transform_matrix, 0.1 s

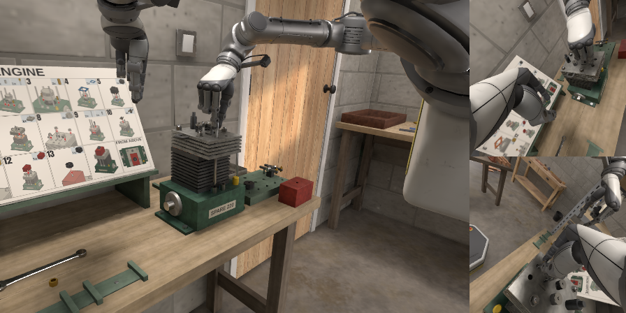R 581 -9 276, -2 8 -100, -25 97 8, 0, tips 17 39 134, 18 58 136, 7 48 68, -11 46 60. L 595 194 352, 0 0 -100, -81 58 0, 14, tips 15 -31 134, 16 -74 136, 7 -47 80, -11 -43 71. Base. Camera 42 512 422, 64 -71 -29, -73 -68 6
right matrix: -0.969 -0.246 -0.020 0.581 -0.246 0.966 0.077 -0.009 0.000 0.080 -0.997 0.276; gripper: 0.000; thumb: 0.017 0.039 0.134; index: 0.018 0.058 0.136; middle: 0.007 0.048 0.068; ring: -0.011 0.046 0.060
left matrix: -0.583 -0.812 0.001 0.595 -0.812 0.583 0.000 0.194 -0.001 -0.001 -1.000 0.352; gripper: 0.014; thumb: 0.015 -0.031 0.134; index: 0.016 -0.074 0.136; middle: 0.007 -0.047 0.080; ring: -0.011 -0.043 0.071
base: 0.000 0.000 0.000

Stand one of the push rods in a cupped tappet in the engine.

right matrix: -0.969 -0.246 -0.020 0.582 -0.247 0.966 0.077 -0.008 0.000 0.080 -0.997 0.276; thumb: 0.017 0.050 0.131; index: 0.020 0.045 0.131
left matrix: -0.583 -0.812 0.001 0.595 -0.812 0.583 0.001 0.194 -0.001 -0.001 -1.000 0.352; index: 0.017 -0.074 0.136
